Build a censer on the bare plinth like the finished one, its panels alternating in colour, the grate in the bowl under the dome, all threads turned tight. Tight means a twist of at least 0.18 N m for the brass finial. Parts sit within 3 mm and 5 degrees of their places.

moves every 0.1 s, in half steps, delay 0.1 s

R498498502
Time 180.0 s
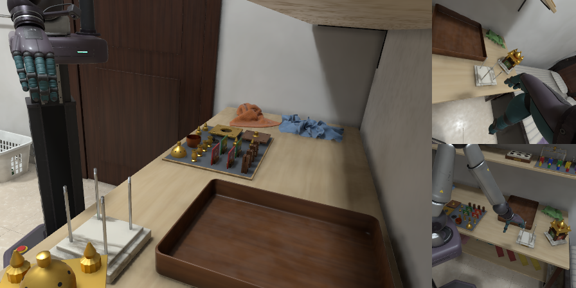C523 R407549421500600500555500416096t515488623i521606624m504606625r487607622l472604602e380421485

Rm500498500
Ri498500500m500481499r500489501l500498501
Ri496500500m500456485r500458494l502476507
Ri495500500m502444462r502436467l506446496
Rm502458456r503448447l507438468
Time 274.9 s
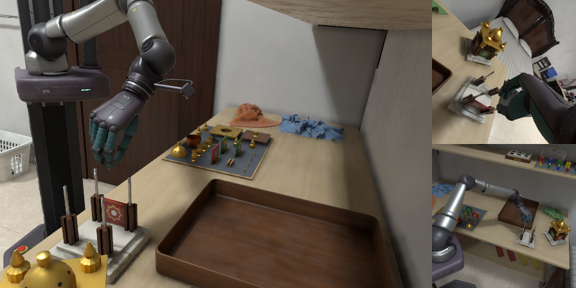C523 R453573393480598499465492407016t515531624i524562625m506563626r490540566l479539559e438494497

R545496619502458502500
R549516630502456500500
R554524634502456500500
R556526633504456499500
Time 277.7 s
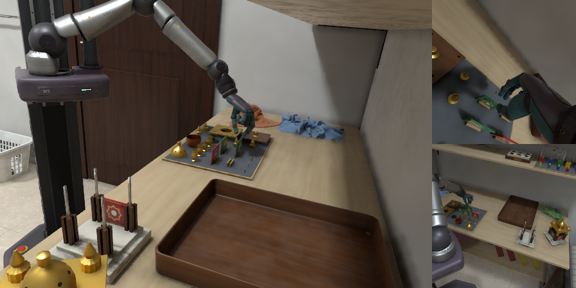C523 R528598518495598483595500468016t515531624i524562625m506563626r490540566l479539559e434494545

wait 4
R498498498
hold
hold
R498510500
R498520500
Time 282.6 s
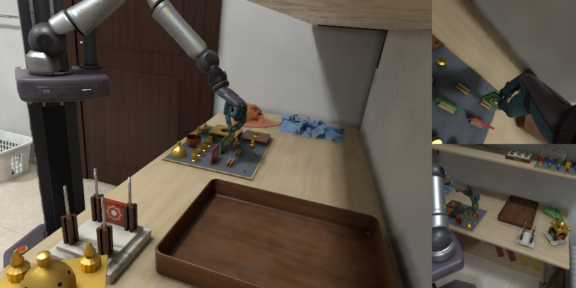C523 R517587495495598483595499469000t515539624i524554625m506554625r490542556l478542551e428478530

R434454376
R434456376
R436456376
R436456376
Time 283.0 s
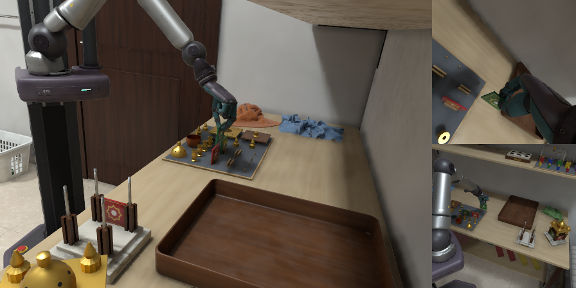C523 R507580474495598483595499469000t515539624i524554625m506554625r490542556l478542551e422469514

R436456376
R433456374
R433458374502498498500
R433458374
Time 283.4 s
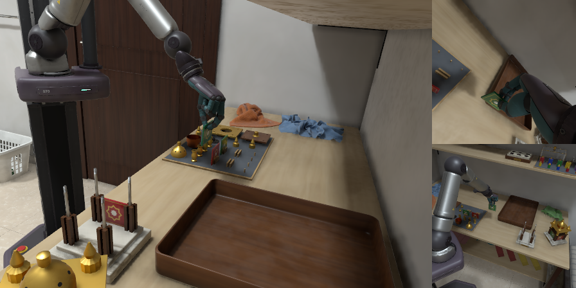C523 R497573454495599483595499469000t515539624i524554625m506554625r490542556l478542551e412463496

R433460374
R433460374500498498500
R433462374499498496500
R433462372
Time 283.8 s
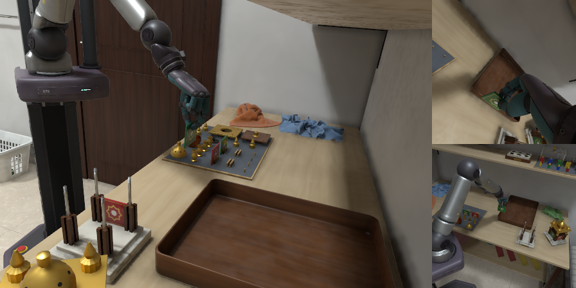C523 R487567433497599484596498471000t515539624i524554625m506554625r490542556l478542551e399461479

R433462370499498496500t500508497r499501500
R431464371
R431464371499498496500
R431466373
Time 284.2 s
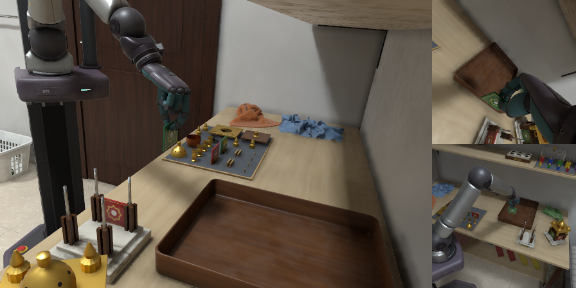C523 R477562414498599483596497471000t515539624i524554625m506554625r490543556l478542551e389463468

R433468372499498496500
R433470374
R433474374499498496500
R439490388
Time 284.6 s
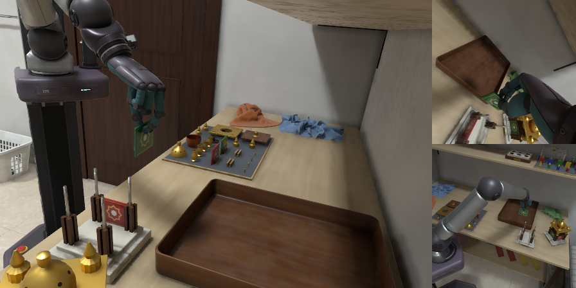C523 R467557393500599483596495472000t515539624i524554625m506554625r489543556l478542551e377468457

R451514410
R467540440
R481560468
R490570485
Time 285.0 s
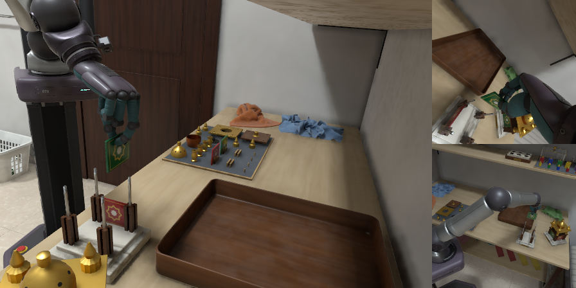C523 R460559379501599483596494473000t515539624i524554625m506554625r489543556l478542551e371476448

R495574497
R498576500
R498576502
R498574502
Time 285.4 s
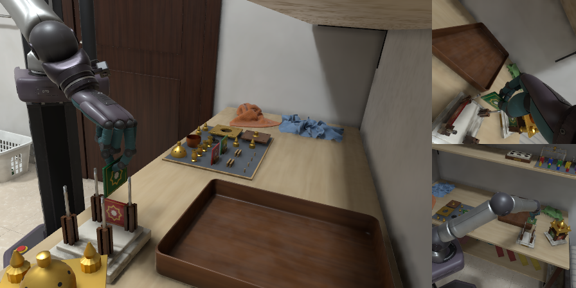C523 R459572377501599483596494473000t515539624i524554625m506554625r489543556l478542551e371482443

R499566504
R499552504
hold
R498512502
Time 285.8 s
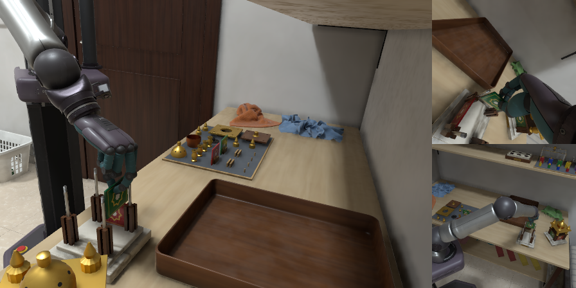C523 R459583378501599483596494473000t515539624i524554625m506554625r489543556l478542551e372487440

hold
hold
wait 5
R498500502498504498500
R498502502496506499500
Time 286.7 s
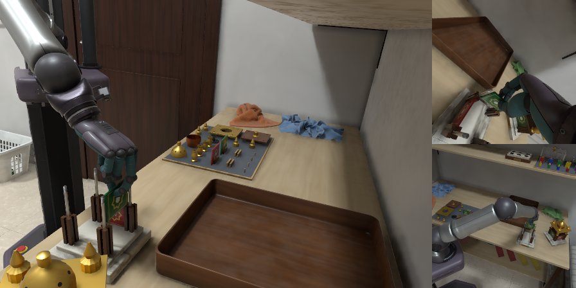C523 R459584378501599483596494473000t515539624i524554625m506554625r489543556l478542551e372488439

R501506504496506499500
R500508502
R500510502
R498510502
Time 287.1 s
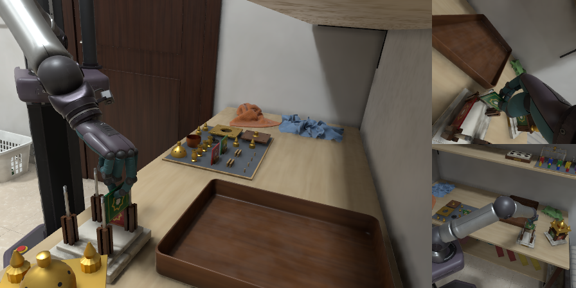C523 R459585378501598481595493470000t515539624i524554625m506554625r489543556l478542551e373487440

R498510502
R498508502
hold
hold
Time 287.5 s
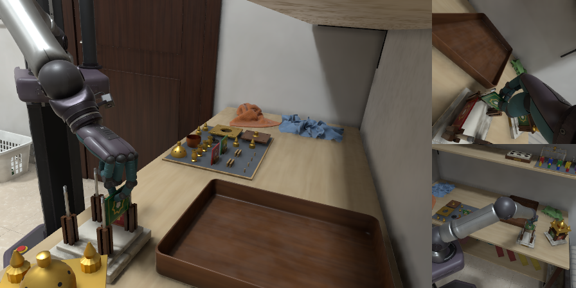C523 R459587378501598481595493470000t515539624i524554625m506554625r489543556l478542551e374488440

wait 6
R500510502
R498520502
R498536502
R498546502
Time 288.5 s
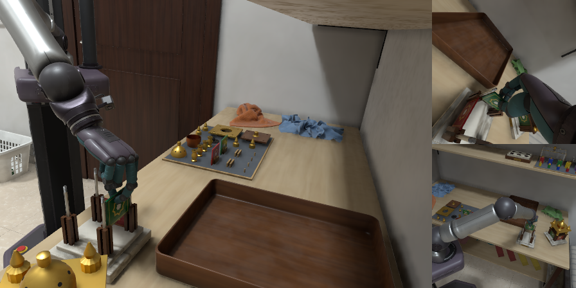C523 R459588378501598481595493470000t515539624i524554625m506554625r489543556l478542551e374489439

R498554502t501508498
R498556502
R498544502
R498530500
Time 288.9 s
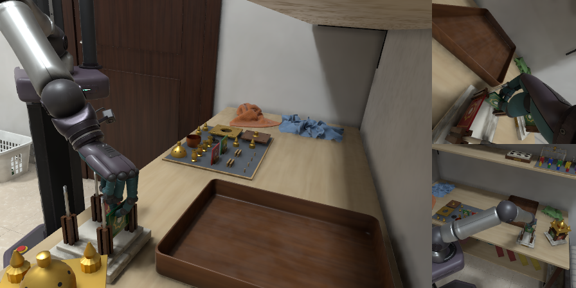C523 R459597378501598481595493470000t515539624i524554625m506554625r489543556l478542551e375494437

R498516500
hold
hold
hold
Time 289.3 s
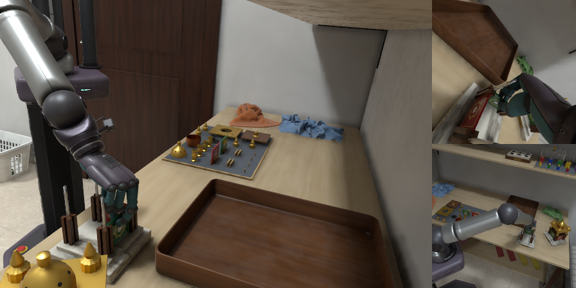C523 R459601378501598481595493470000t515539624i524554625m506554625r489543556l478542551e375497435

hold
Rt501506498m500497498
Rt500502499i500499499m500499499
Rt500499500i500501500m500501500
Rt500497500i500504500m500503500
Rt500495500i500505500m500505500
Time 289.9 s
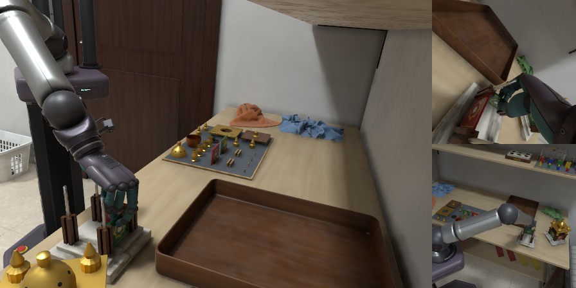C523 R459601378501598481595493470002t515537624i524555625m506555625r489543556l478542551e375497435

Rt500493500i500507500m500507500r500499502l500498504
Rt500496500r500498506l500499503
Rr500499504l501498506
hold
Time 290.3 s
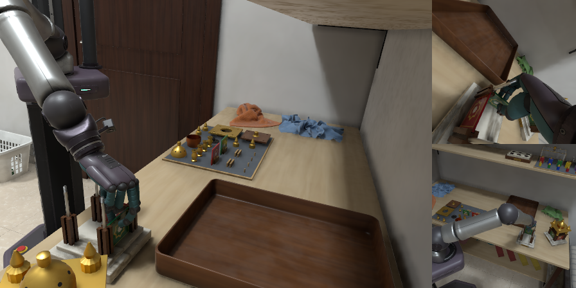C523 R459601378501598481595493470015t515532624i524562625m506562625r490541560l478540554e375497435

Rr500500502l500500503
Rl500500502
Rr500500502
Rr500500502
Rr500500502l501500501
Rr500500502
R500486502l501500501
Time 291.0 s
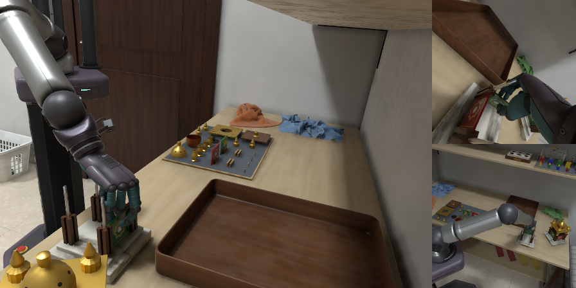C523 R459601378501598481595493470016t515532624i524562625m506562625r490541564l478539559e375497435

R500462502r500499501
R500430502
R498396502r500499501
R498372502
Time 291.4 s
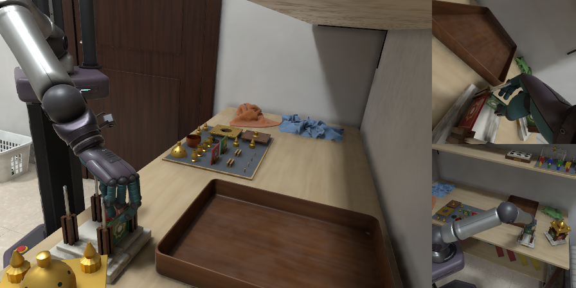C523 R459594378501598481595493470016t515532624i524562625m506562625r490540565l479539559e374491438

R498358502
R510366517
R530386538
R552424565502500502500
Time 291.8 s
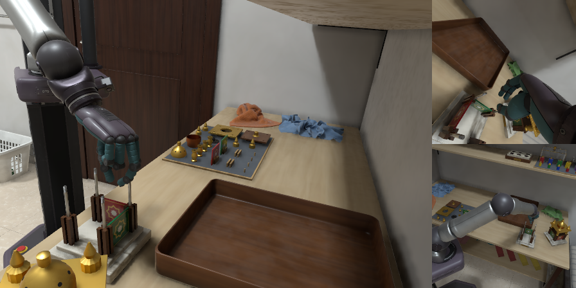C523 R459575378502598481595493470016t515532624i524562625m506562625r490540566l479539559e373482444

R571464589
R582498603
R585518613501502504500
R582524618
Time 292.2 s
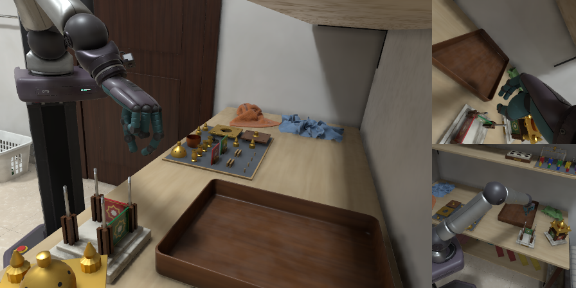C523 R472567393501598482595494470016t515532624i524562625m506562625r490540566l479539559e384472455

R578526622501500504500
R574524623500500502500
R571526625
R567526626500500502500
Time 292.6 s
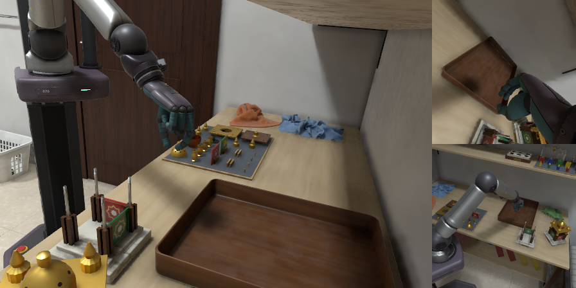C523 R483571410499598482595496469016t515532624i524562625m506562625r490540566l479539559e395469463

R563526628500500502500
R559526629501500504500
R555524631
R552524634
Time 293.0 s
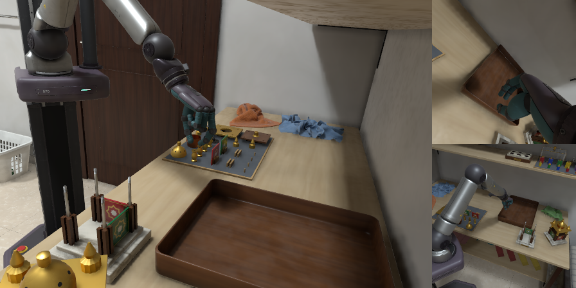C523 R494575431497598483595497469016t515532624i524562625m506562625r490540566l479539559e409468478

R548524635500502502500
R544526637
R540526638
R538526640
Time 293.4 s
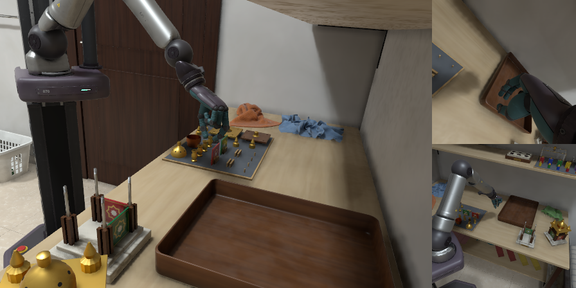C523 R504580456496598483595499468016t515532624i524562625m506562625r490540566l479539559e422469502

R534524641
R530524641
R526524642
R525524642
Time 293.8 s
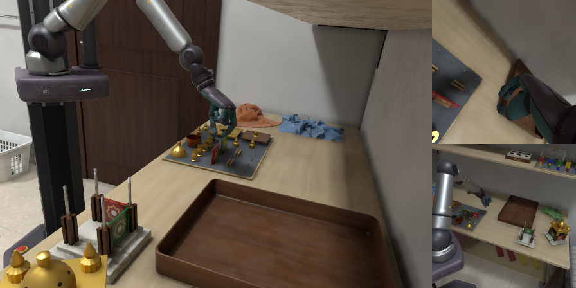C523 R509584476495598483595499468016t515532624i524562625m506562625r490540566l479539559e426472518

R521524643500500502500
R517526643
R515526643
R511526634
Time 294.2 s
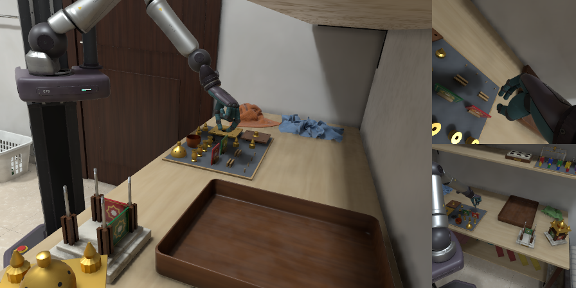C523 R513589500495598483595500468016t515532624i524562625m506562625r490540566l479539559e427478537

R507530618
R503538589
R502544554
R499540524
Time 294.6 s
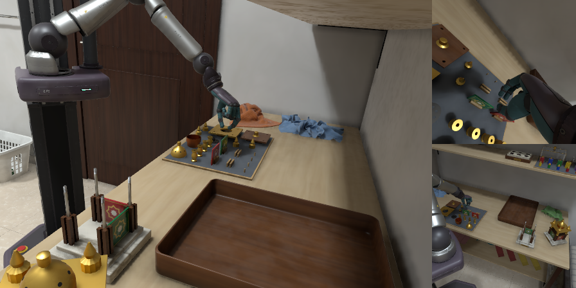C523 R515595521494598483595500468016t515532624i524562625m506562625r490540566l479539559e425487554

hold
R498510500
hold
R498500500
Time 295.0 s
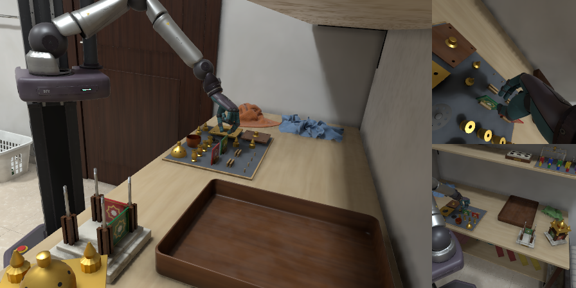C523 R515599523494598483595500468016t515532624i524562625m506562625r490540566l479539559e426490556

hold
hold
hold
R498498498
hold
hold
R498498498
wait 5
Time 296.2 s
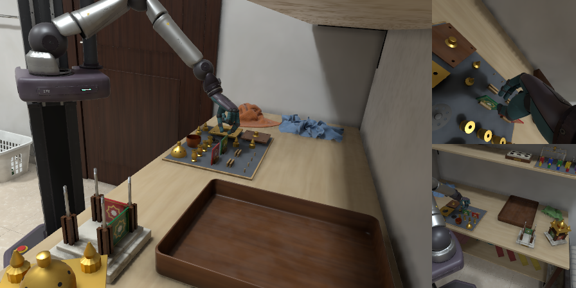C523 R515599523494598483595500468016t515532624i524562625m506562625r490540566l479539559e426490555

R496510499
R494520499
R494532499
R496534501
R498534500
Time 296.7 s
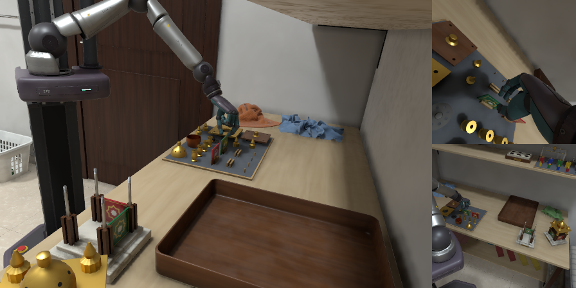C523 R515603523494598483595500468016t515532624i524562625m506562625r490540566l479539559e427492556

R498530500
R498520500
hold
R498502500
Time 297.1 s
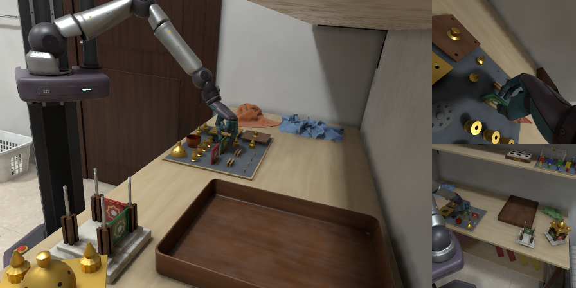C523 R515607523494598483595500468016t515532624i524562625m506562625r490540566l479539559e429495557

hold
Rt500504500i500496500m500496500
hold
Rt500504500i500496500m500496500
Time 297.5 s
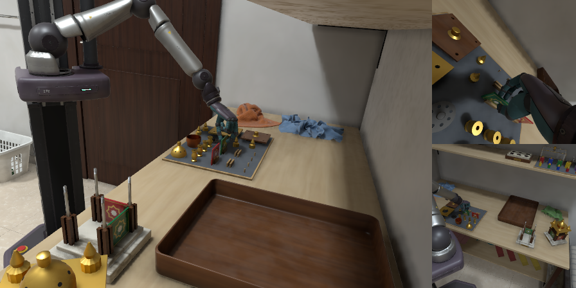C523 R515608523494598483595500468012t515533624i524560625m506560625r490540566l479539559e429496557

Rt500504500i500496500m500495500
Ri500496500
Rt500504500i500496500m500495500
Rt500504500i500495500m500495500
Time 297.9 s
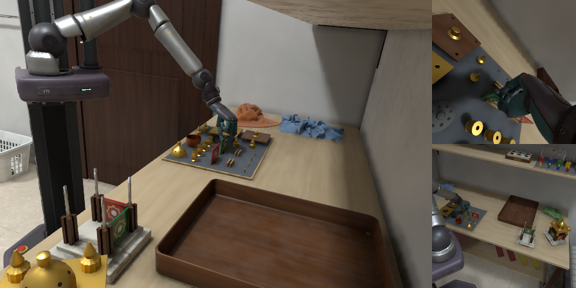C523 R515608523494598483595500468003t515537624i524556625m506555625r490540566l479539559e429496557

Rt500499500i500495500m501500500
Rt501504498i499499499m500499498
Rt501509496i498498498m500497497r500500497l500500498
Rt501512496m499496498
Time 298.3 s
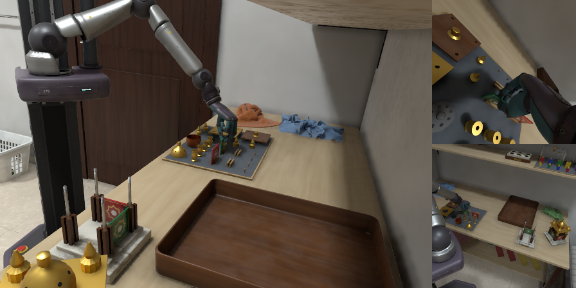C523 R515608523494598483595500468002t515537624i524553626m506554625r490540566l479539559e429496557

Rt501510497i499497498l501500497
Rt501508498i499496499r500500497
Rl501501498
R498490500r500500497l500500498
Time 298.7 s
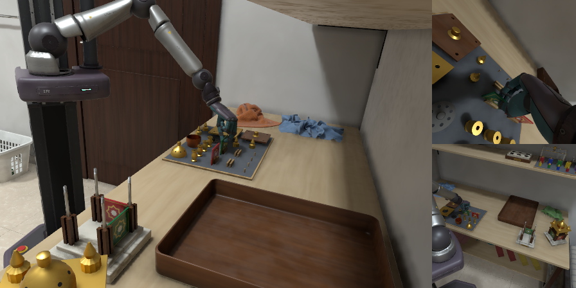C523 R515608523494598483595500468000t515539624i523555625m506554625r490540562l479539556e429496557

R498474500
R498460500r500501497l500500498
R498454498
R498462498
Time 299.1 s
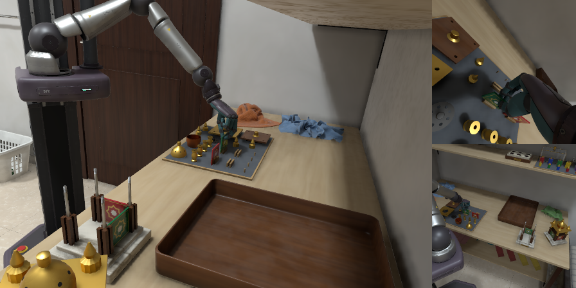C523 R515603523495598483595500468000t515539624i523554625m506554625r490541559l479540554e427492556

R498476498r500501498l500501498
hold
hold
Rt500508497r500501499l500501499
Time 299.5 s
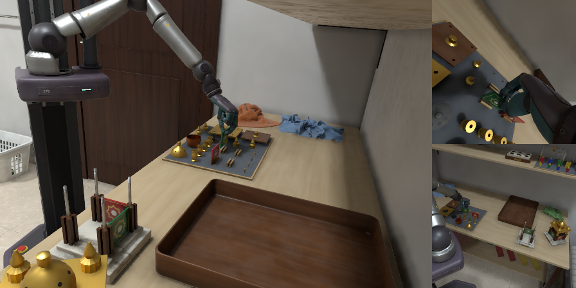C523 R515600523495598483595500468000t515539624i523554625m506554625r490541557l478541552e426490556

hold
R498494500
R498478500
R497454496
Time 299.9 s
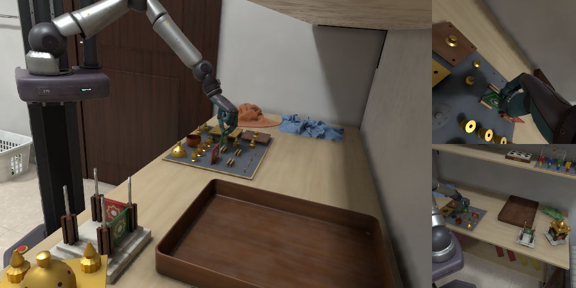C523 R515600523494598483595500468000t515539624i523554625m506554625r490542556l478542551e426490556

R493424479
R489406455
R483412422
R475430395
